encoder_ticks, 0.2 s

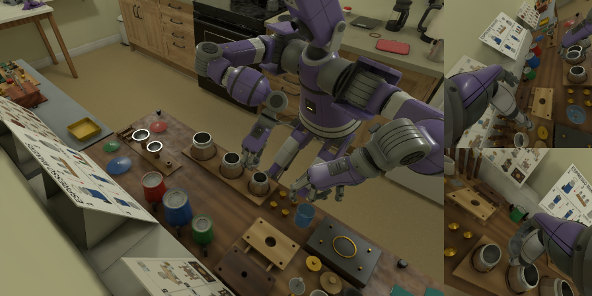R joints 124 13 -103 127 50 -90 105, 402 62 147, 5 -5 -100, 98 21 4, 41, tips 15 17 124, 23 73 125, 6 73 125, -10 42 56. L joints 143 84 -95 106 109 -73 -16, 457 340 301, 0 0 -100, -77 64 0, 90, tips 15 6 125, 24 -99 126, 6 -99 126, -10 -40 66. Torso joints 414. Base. Camera 865 512 832, -42 -58 -70, -81 59 0
3453,2193,878,3490,2618,1025,3241,41,15,17,124,23,73,125,6,73,125,-10,42,56,3670,3002,970,3255,3284,1216,1865,90,15,6,125,24,-99,126,6,-99,126,-10,-40,66,414,0,0,2048

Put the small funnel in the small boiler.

3436,2129,880,3472,2618,995,3278,27,16,27,123,23,67,124,6,67,123,-10,42,57,3669,3003,969,3256,3283,1218,1866,90,14,6,125,24,-99,126,6,-99,126,-10,-40,65,415,0,0,2048
